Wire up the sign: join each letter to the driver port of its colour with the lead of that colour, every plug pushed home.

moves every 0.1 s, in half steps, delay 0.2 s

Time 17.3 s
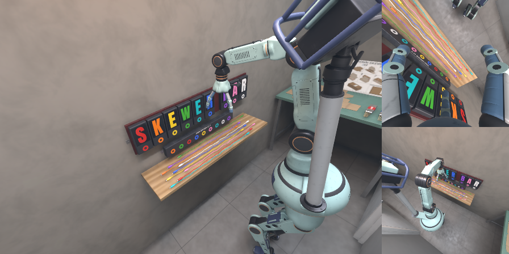C534 R530620474500600500449500414142t500418647i571541647m429541647e598544420

hold
B501501495
B502504482
B503507465
B505510451
B507513440
B508514434
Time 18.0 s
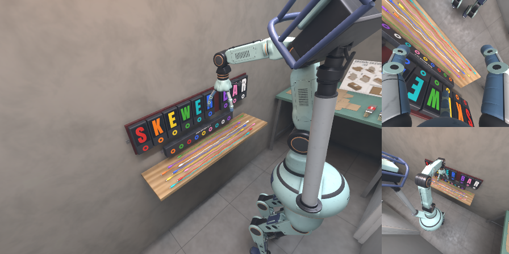C534 R533620479500600500443500418142t500418647i571541647m429541647e597544420

B507514434
B506512442
B506510450
B504507465
B502504482
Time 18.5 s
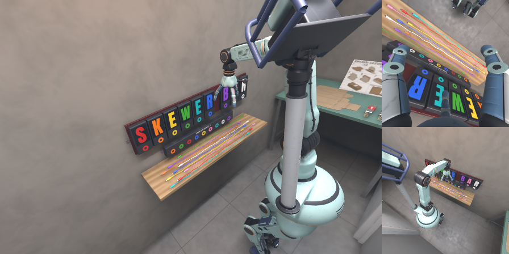C534 R544620491500600500425500434142t500418647i571541647m429541647e592544419

hold
hold
hold
hold
hold
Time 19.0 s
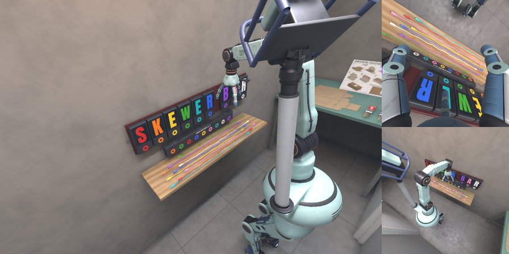C534 R546620493500600500422500437142t500418647i571541647m429541647e591544419

hold
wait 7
Rt500501500i499500500m501500500
R502504502502504502500t500512500i490494500m510494500
R501508504503510505500
R503512509505520509500t500510499i491495499m509495499
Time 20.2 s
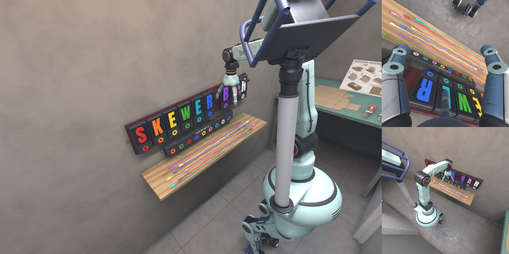C534 R546620494500600500422500438142t500419647i570540647m430540647e591544419

R504518513508528512500t500507499i491495499m509495499
R504522513510530514500t500506500i490495500m510495500
R504522513510532516500t500505500i490494500m510494500
R504522515508534515500t500506500i489494500m511494500
R504522515508534513500t500507500i490494500m510494500
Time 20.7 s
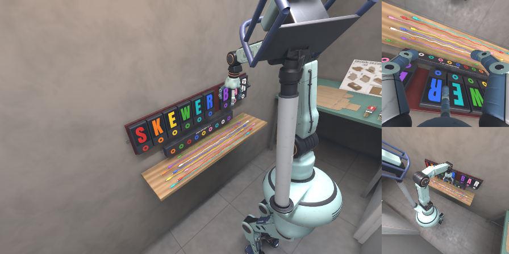C534 R547625497490599508410495456109t500435647i553531647m447531647e593543417

R504522515508532513500t500508500i490494500m510494500
R504522515508532515500t500509500i490494495m510494495
R504524515508534515500t500509500i490494492m510494492
R504524515508534515500t500509500i488493487m512493487
R504524515506532515500t500511495i490494490m510494490
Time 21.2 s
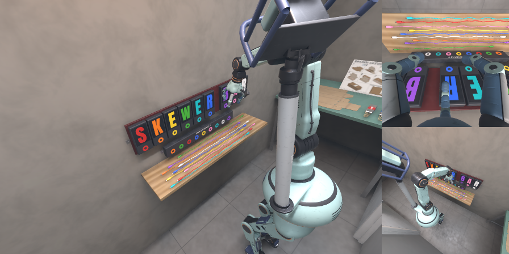C534 R548631501481596519402483486075t500447646i537521644m463521644e594543414

R504524515506532515500t500512492i497498494m503498494
R504522515505532517500t500512489i498499498m502499498
R504524515505534517500t500511492i498499499m502499499
R504524515505534517500t500511498i489493495m511493495
R504524515505532517500t500496505i499500500m501500500
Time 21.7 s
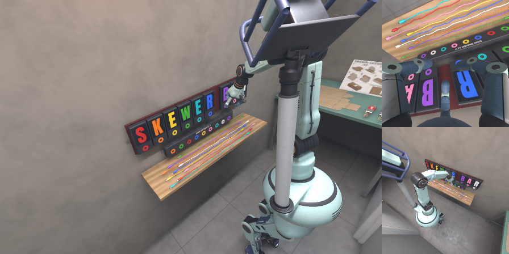C534 R548637505475592530405470512049t500464639i527515633m473515633e595543413

R504524515504532515500t500497501
R504524515504532515500t500500495
R504524515505532517500t500505494i500499500m500499500
R503526517505532517500t500511494i486492492m514492492
R503526517505532517500t500499500i501500501m499500501
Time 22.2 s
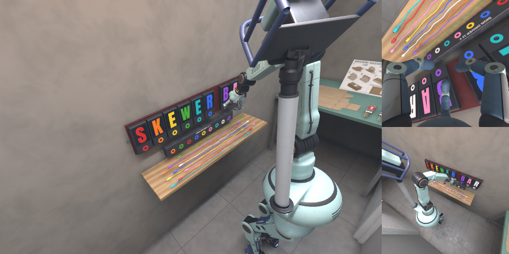C534 R549644510472586543421454541042t500469634i524515632m476514632e594543415

R503526517505532517500t500498500
R503526517505532519500t500496501
R504526515505532519500i504502501m496502501
R506528513503532517500
R508528512503532517500
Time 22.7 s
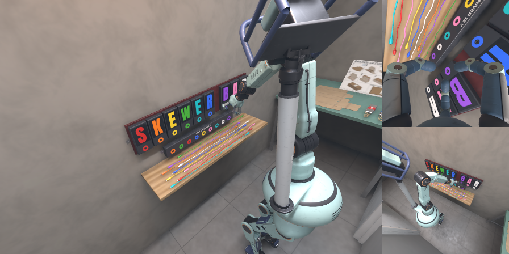C534 R550650515473580554443441558040t500471633i524514633m476514633e592544419

R513532508503532517500
R517536505503532517500
R522538504503532517500
R522538502503532517500
R522540502503534517500
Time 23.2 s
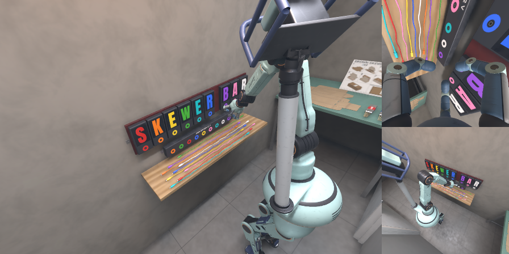C534 R554660518480574565477432570042t500471633i525514633m475514633e589546426

R522536502504530515500
R514522500502518511500
hold
hold
R500500500
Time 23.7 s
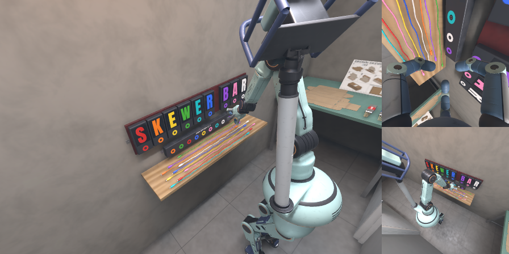C534 R559668519487570571503429571042t500471633i525514633m475514633e585549433

R502504500500502500500
R510518502501514506500
R518534501504526513500
R524542502507532517500
R526542502507532517500
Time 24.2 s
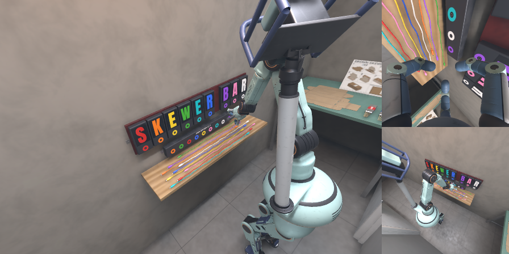C534 R560670519490569572511429570042t500471633i525514633m475514633e584550435

R526544502509532518500
R526544502509532518500
R526546502511530518500
R526546502513530518500
R526548502515528519500
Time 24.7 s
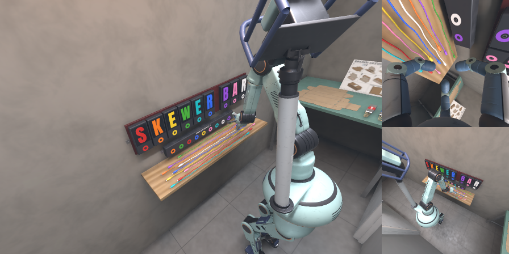C534 R568682520501562578542429556042t500471633i525514633m475514633e577558447

R526546502515528519500
R524542502515528519500
R522536500513528520500
R515526496511528520500
R509516495509528520500
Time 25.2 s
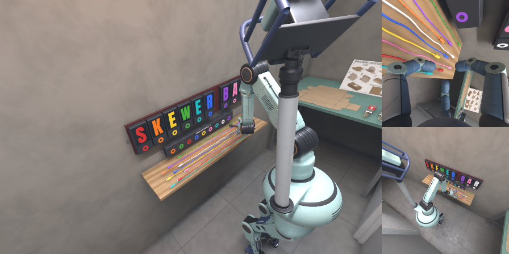C534 R575694520513552584567433532042t500471633i525514633m475514633e568573462

R505512495507528521500
R505510495507530521500
R505510495509530520500
R505510495509528520500
R505510495509528520500
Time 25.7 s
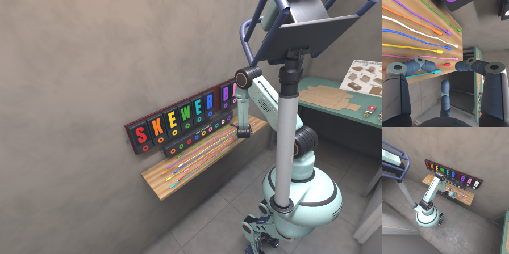C534 R578699519526550583585447505042t500471633i525514633m475514633e562580464

R503510494509530520500
R503510494511530520500
R503508494511528520500
R505508495511528520500
R505508495513528518500
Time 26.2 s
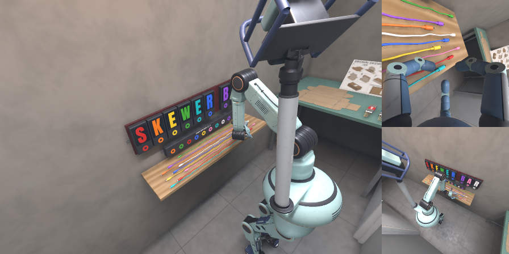C534 R579701517539548578591465476042t500471633i525514633m475514633e557583464

R505510495515528519500
R505510497515530519500
R505508497513528518500
R503508496513528518500
R503508494515528519500
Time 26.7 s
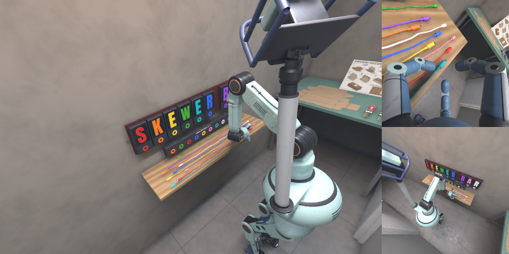C534 R581703516550547573586484452042t500471633i525514633m475514633e554587464

R505508495515528519500
R505508497513526516500
R503508496513526516500
R503506496512520512500
R502502498507512507500
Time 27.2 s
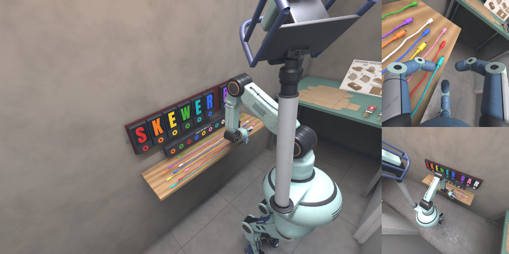C534 R583706514560547564569509429042t500471633i525514633m475514633e552589465

R502502500504506503500
R500500500
hold
hold
R507506505500494498500
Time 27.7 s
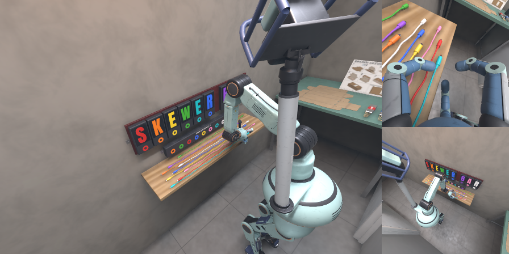C534 R583706514563547562563516424042t500471633i525514633m475514633e551591465

R514514513503488496500
R521522518505482495500
R525528522507480495500
R523530520505486497500
R516526515502492498500
